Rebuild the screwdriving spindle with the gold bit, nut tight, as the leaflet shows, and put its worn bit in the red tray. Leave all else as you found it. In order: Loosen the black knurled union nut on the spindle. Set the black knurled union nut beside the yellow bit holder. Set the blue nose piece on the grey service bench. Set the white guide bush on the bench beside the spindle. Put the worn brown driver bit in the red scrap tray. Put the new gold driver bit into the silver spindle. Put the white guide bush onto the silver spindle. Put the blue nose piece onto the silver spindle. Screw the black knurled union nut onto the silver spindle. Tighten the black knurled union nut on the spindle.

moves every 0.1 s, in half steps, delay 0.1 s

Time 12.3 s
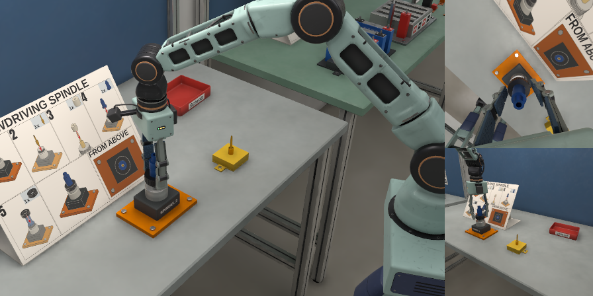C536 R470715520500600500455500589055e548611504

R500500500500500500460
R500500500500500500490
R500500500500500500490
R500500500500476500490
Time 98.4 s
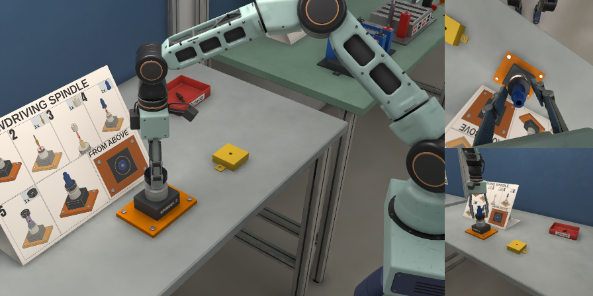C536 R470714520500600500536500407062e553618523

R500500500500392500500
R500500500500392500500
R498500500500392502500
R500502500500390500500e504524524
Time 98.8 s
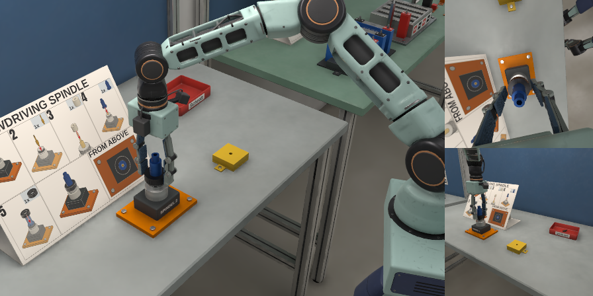C536 R470714520500600500593500463062e554622528

R500500500500390500500
R500500500500390500500
R500500500500392500500
R500502500500402500500e503526520
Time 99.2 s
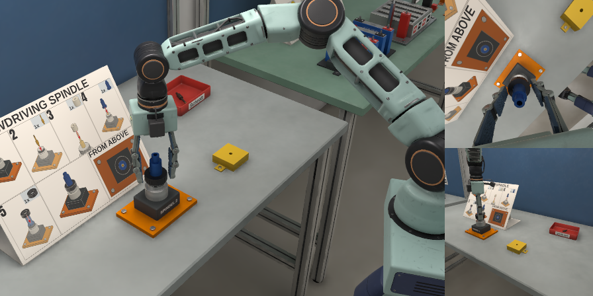C536 R470714520500600500590500544062e555627532

R500500500500440502500
hold
R500500500500498500500
hold
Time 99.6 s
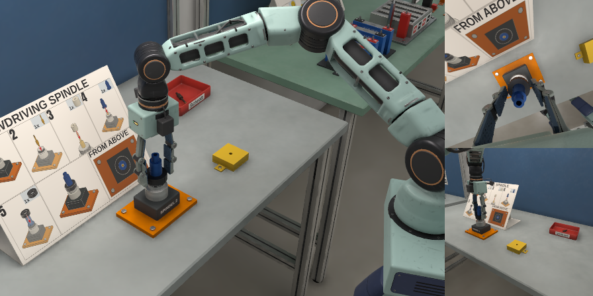C536 R470714520500600500575500567062e555629534

hold
R500500498500500500460
R500500498500500500460
R500500500500500500460
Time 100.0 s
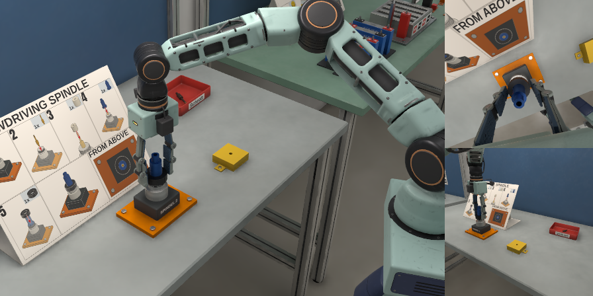C536 R470714520500600500575500566051e555629534

R500500500500500500460
R500500500498508500490
R500500500498546500490
R500500500500584500490
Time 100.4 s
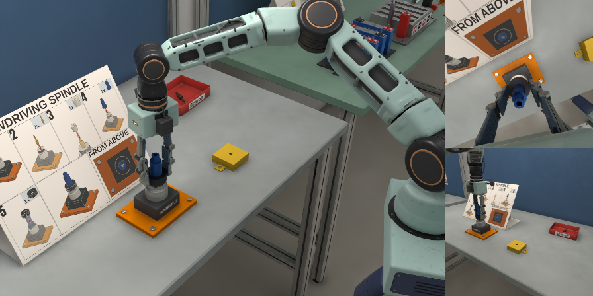C536 R470714520500600500584500554051e555628533

R500500500500602500500
R500500500500606500500e498480482
R500500498500608498500
R500500498500610498500
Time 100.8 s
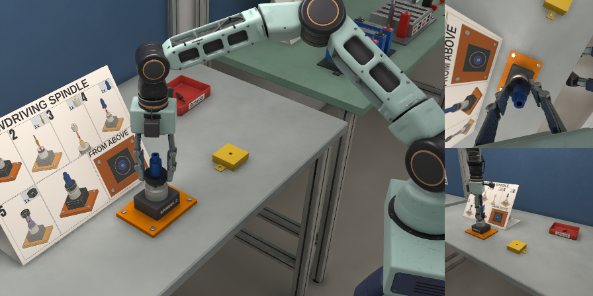C536 R470714520500600500597500477051e555623529

R500500498500608498500e493482479
R498500499500608498500
R498500499500608498500
R498500499500608498500
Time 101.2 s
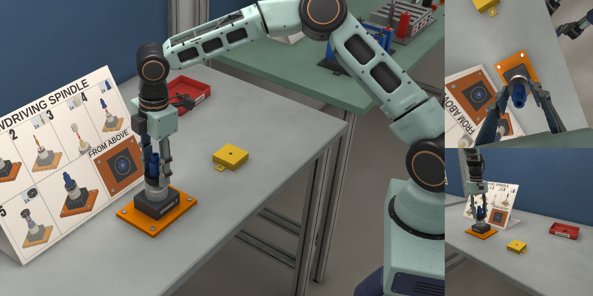C536 R470714520500600500548501412051e554619524

R498500499500608498500e493488479
R498500499498610500500
R498502500498608500500
R498502500500608500500
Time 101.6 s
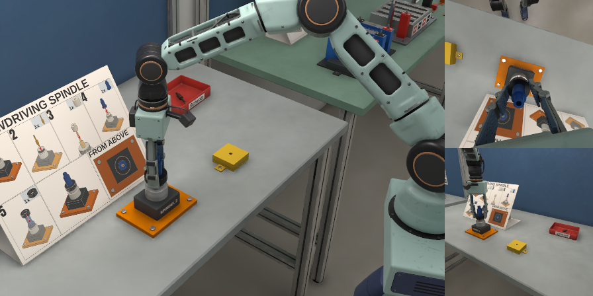C536 R470714520500600500468500405051e552615518

R498502500500610500500
R498502500500610500500e495490479
R498502500500610500500
R498502500500610500500
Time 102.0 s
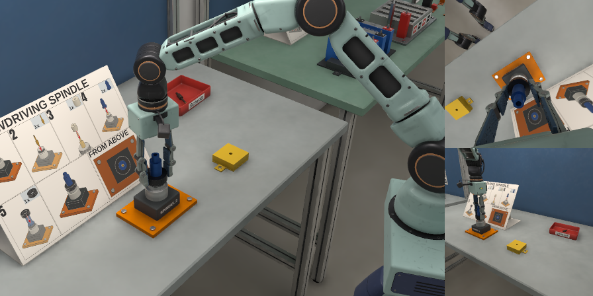C536 R470714520500600500408500460051e551613513

R498502500500608500500
R498502500500608500500
R498502500502608500500e494494475
R500502500502610500500
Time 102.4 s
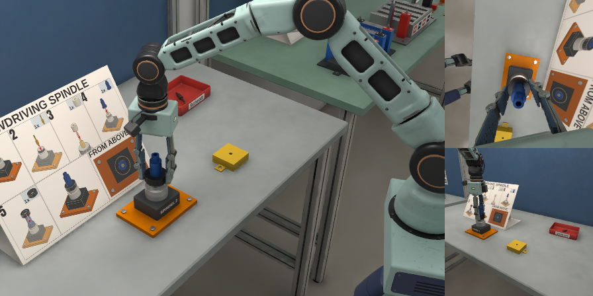C536 R470715520500600500409500541051e549611507

R500502500500608500500
R500502500500598500500
R500502500502560500500
hold
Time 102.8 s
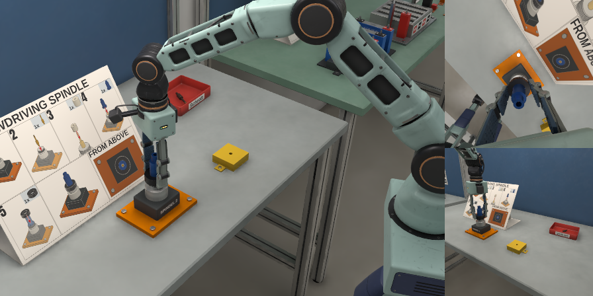C536 R470715520500600500455500589051e548610501

hold
R500500500500500500500
hold
R500500500500500500511
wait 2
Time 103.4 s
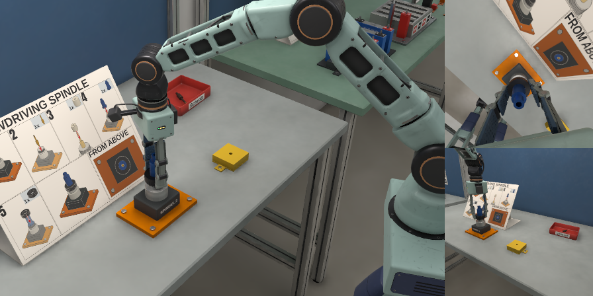C536 R470715520500600500456500590056e547610501

hold
R500500500500492500500
R500500500500454500500
R500502500500416500500e508504527
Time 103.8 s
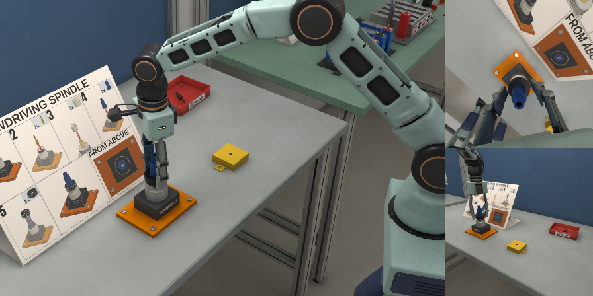C536 R470715519500600500449500586062e548610502

R500500500500398500500
R500500500500392500500
R500500500500392500500
R500500502500392500500e509510531
